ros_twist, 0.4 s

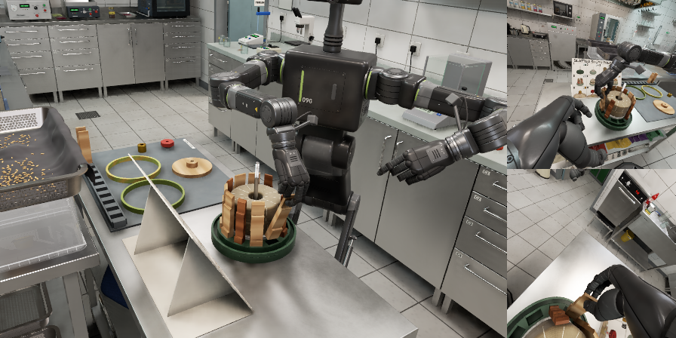R 537 93 194, -11 -20 -97, 52 83 -22, 4, tips 15 38 125, 23 57 125, 5 57 126, -10 43 56, -22 42 50. L 431 317 293, -35 -62 -71, -87 49 0, 43, tips 15 -7 124, 15 -86 125, 6 -44 74, -10 -40 66, -22 -39 59. Base. Camera 1427 405 741, -81 -38 -45, -45 89 5

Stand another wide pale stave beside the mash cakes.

right_twist: {linear: {x: -0.001, y: 0.000, z: -0.006}, angular: {x: 0.00, y: 0.00, z: 0.00}}
right_gripper: {position: 0.000}
right_thumb: {thumb_x: 0.000, thumb_y: 0.000, thumb_z: 0.000}
right_index: {index_x: 0.000, index_y: 0.000, index_z: 0.000}
right_middle: {middle_x: 0.000, middle_y: 0.000, middle_z: 0.000}
right_ring: {ring_x: 0.000, ring_y: 0.000, ring_z: 0.000}
right_little: {little_x: 0.000, little_y: 0.000, little_z: 0.000}
left_twist: {linear: {x: 0.000, y: 0.000, z: 0.000}, angular: {x: 0.00, y: 0.00, z: 0.00}}
left_gripper: {position: 0.043}
left_thumb: {thumb_x: 0.000, thumb_y: 0.000, thumb_z: 0.000}
left_index: {index_x: 0.000, index_y: 0.000, index_z: 0.000}
left_middle: {middle_x: 0.000, middle_y: 0.000, middle_z: 0.000}
left_ring: {ring_x: 0.000, ring_y: 0.000, ring_z: 0.000}
left_little: {little_x: 0.000, little_y: 0.000, little_z: 0.000}
cmd_vel: {linear: {x: 0.000, y: 0.000}, angular: {z: 0.000}}
